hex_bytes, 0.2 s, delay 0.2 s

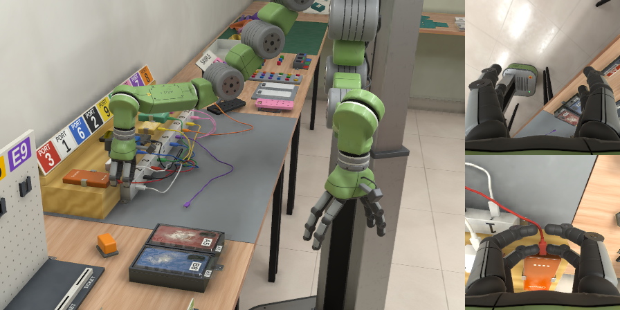R -295 807 1589, -7 100 0, -5 0 -100, 9, tips 18 -14 130, 18 11 131, -18 13 131, -18 -13 131. L 242 638 1066, 0 100 0, -93 0 -38, 126, tips 18 74 147, 18 -74 147, -18 -74 147, -18 74 147. Base. Camera 893, 1 41 91, 100 -3 0

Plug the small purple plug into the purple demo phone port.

800800800800800800FFF8008228038007D3801800800800800800800800800800800800800000800800800800800800800800800800800800800800800
